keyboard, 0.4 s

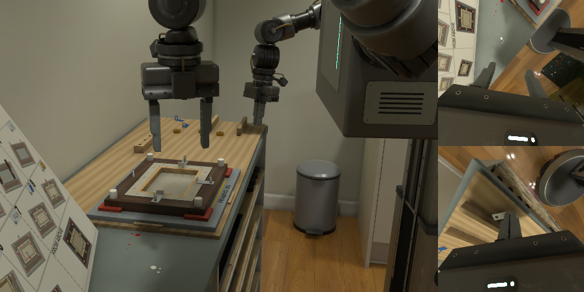R 129 430 1529, -10 99 -10, 71 0 -70, 1. L -57 236 723, 0 100 0, 97 0 23, 64. Base. Camera 472, 0 32 95, 100 -1 0

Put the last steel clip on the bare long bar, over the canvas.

R> a36 r33 s59 q4 x1
